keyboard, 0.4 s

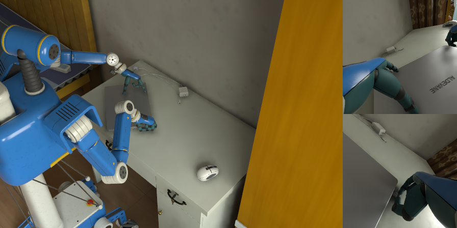R -135 1525 1386, -1 100 0, 99 1 11, 3, tips 18 33 106, 18 58 108, 6 45 63. L -216 1497 1664, 7 91 -41, -99 3 -11, 74, tips 17 15 121, 15 -104 124, 6 -44 75. Base. Camera 1523, -1 71 70, 100 1 0

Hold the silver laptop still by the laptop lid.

R> z6 thumb 0 -7 2 index -1 10 2 L> x15
